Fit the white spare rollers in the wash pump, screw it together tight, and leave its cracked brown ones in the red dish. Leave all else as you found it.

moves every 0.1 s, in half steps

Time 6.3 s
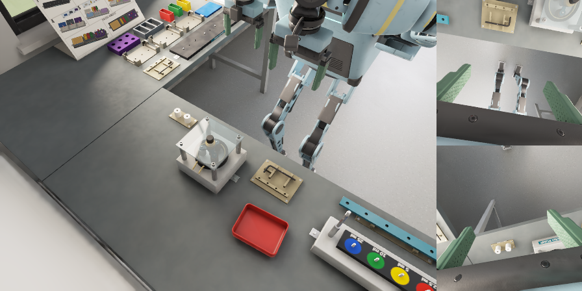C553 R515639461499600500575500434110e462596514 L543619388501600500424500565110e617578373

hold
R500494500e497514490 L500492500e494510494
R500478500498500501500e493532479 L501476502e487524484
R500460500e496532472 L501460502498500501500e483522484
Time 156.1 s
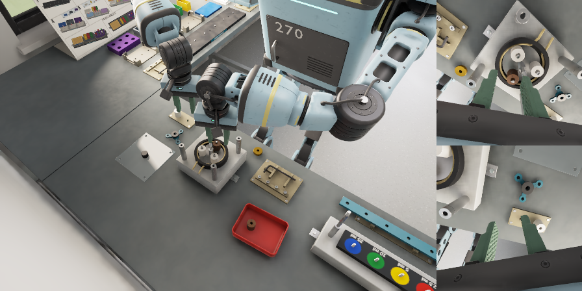C553 R467672416500600500401500517036e439591482 L496669382501600500402501521036e569618358

R460540569503506501500e490514567 L491502530500502500500
R461540567501506502500e493518567
R461542567500506500500e497522570
R468530551500504500500
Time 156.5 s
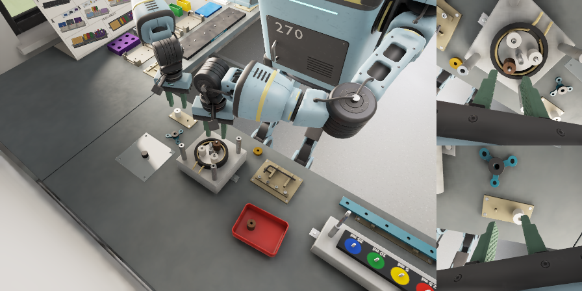C553 R459682432500600500402500521036e437595497 L495669385501600500402501522036e567618360

R484512525
hold
hold
hold
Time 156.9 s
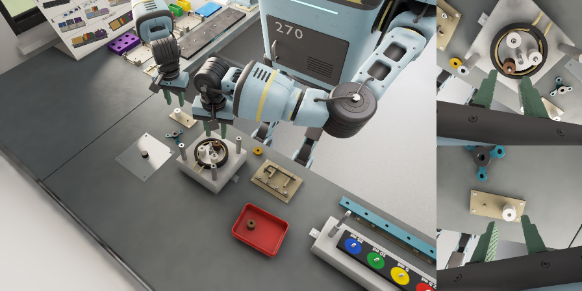C553 R457683435499600500402499522036e437596501 L495669385501600500402501522036e567618360

hold
R500522500 L500524500
R500542500 L500546500
R500542500 L500550500
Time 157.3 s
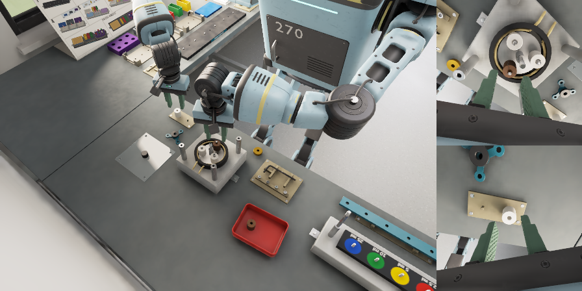C553 R457688435499600501402499522036e437598499 L495674385501600500402501522036e567621361

R499532498e500526496 L500538500e502512504
R502526499e500526500 L501530502
R501518502 L500520500
R500510500 L500512500
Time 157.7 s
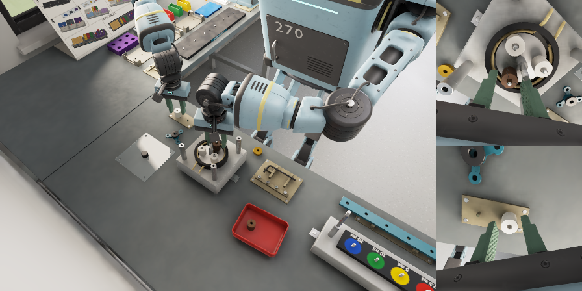C553 R457694435499600501402499522036e437602499 L495681385501600500402501522036e567623361

hold
hold
hold
R500498500500500500464 L500500500498500501464
hold
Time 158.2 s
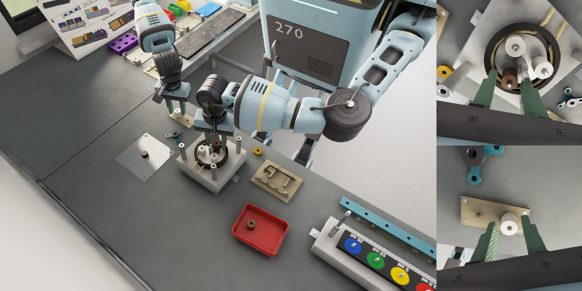C553 R457694435499600501402499522030e437602498 L495682385500600500402501522035e567623361

R500500500 L500500500500500500500
hold
hold
hold
R500492500 L500492500
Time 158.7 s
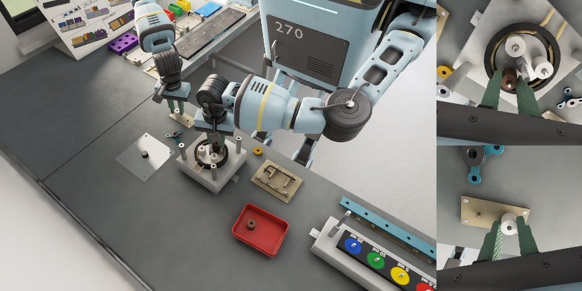C553 R457694435499600501402499522023e437602498 L495682385501600500402501522023e567623361

R500474500 L500476500
R500456500 L500458500
R502448499 L500444500
R503438496 L503436494
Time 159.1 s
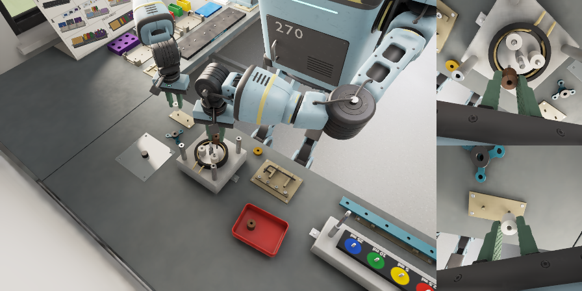C553 R457684435499600500402499522023e437599501 L495672385500600500402500522023e567620360

R505426493e501468511 L507438483
R514430479e501466488 L516454457
R526444456 L528476426e539482463
R537460434 L537496405e551488459
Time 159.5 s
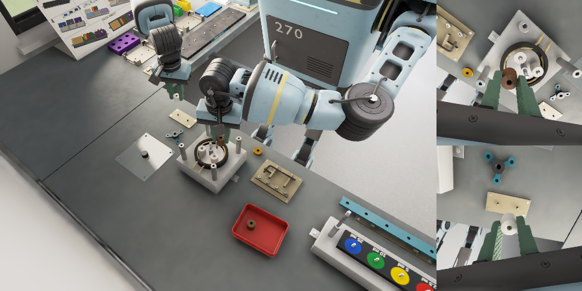C553 R461670428499600500402499522023e437593498 L499663374500600500402500522023e572615355

R546468421 L540502397500502500500
R550474416 L540508401
R552478415 L541518412
R552482420 L543526420
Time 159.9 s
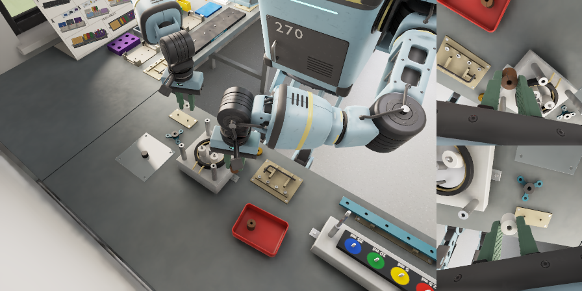C553 R472664409499600501402499522023e440589478 L509666353501600500403500523023e584615348

R556488427e527490415 L546534425
R560494434e529492423 L545538428500502500500
R561498440e533496426 L544538431
R563502443 L546538430
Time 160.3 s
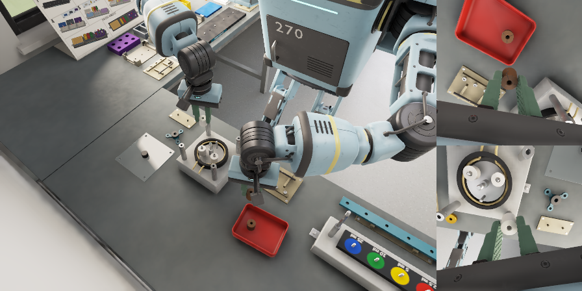C553 R485663395499600501402499522023e447588459 L519675337501600500403500524023e594618344

R562502442 L547540431
R548502454 L546538430498502501500e536506492
R522502481 L546538430e533504494
R504500498 L534528445
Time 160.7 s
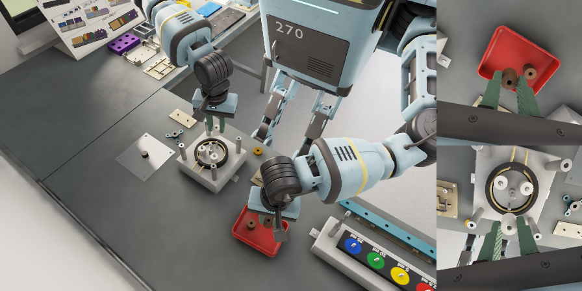C553 R493664387499600500402499522023e453589448 L530683322500600500403500525023e602620342

L514514476
R498500501
hold
hold
R500518496 L501520502
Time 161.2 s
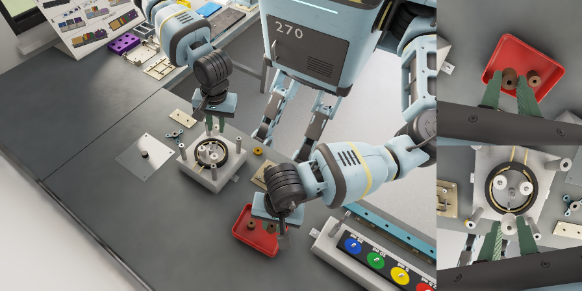C553 R493664387499600500402499522023e453589449 L530684320500600500403500525023e603620342

R499534494 L501540502
R497540495 L500548500
R498532496 L497538499
R501524497 L500528500
